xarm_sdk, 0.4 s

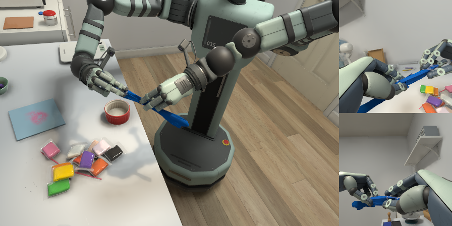R 586 -147 259, 5 98 -19, 74 9 67, 6, tips 12 27 106, 21 44 106, 6 46 106, -8 35 51. L 587 -79 252, 23 -63 -74, -94 4 -33, 0, tips 15 -34 104, 21 -46 106, 3 -44 106, -8 -36 47. Camera 950 95 623, -68 -21 -70, -40 91 11
right.set_servo_cartesian([585.8, -146.6, 258.8, 105.9, -46.2, 165.3])
right.set_gripper_position(60)
right.move_thumb(11.9, 26.7, 105.9)
right.move_index(21.3, 44.3, 106.2)
right.move_middle(5.6, 45.7, 106.3)
right.move_ring(-8.2, 34.9, 50.7)
left.set_servo_cartesian([586.9, -79.3, 252.3, -156.2, -36.1, -107.0])
left.set_gripper_position(0)
left.move_thumb(15.2, -33.7, 104.4)
left.move_index(20.6, -46.5, 106.1)
left.move_middle(3.4, -43.7, 106.0)
left.move_ring(-8.3, -36.5, 46.6)

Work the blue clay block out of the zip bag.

right.set_servo_cartesian([586.5, -143.5, 258.0, 105.9, -46.1, 165.3])
right.set_gripper_position(0)
right.move_thumb(13.0, 37.8, 103.1)
right.move_index(19.2, 39.0, 104.1)
right.move_middle(5.1, 40.7, 103.8)
right.move_ring(-8.2, 34.9, 50.6)
left.set_servo_cartesian([587.8, -76.4, 252.0, -156.3, -36.0, -106.7])
left.move_thumb(15.7, -58.8, 91.7)
left.move_index(16.7, -31.5, 99.4)
left.move_middle(4.3, -30.6, 98.3)
left.move_ring(-8.3, -36.5, 46.5)
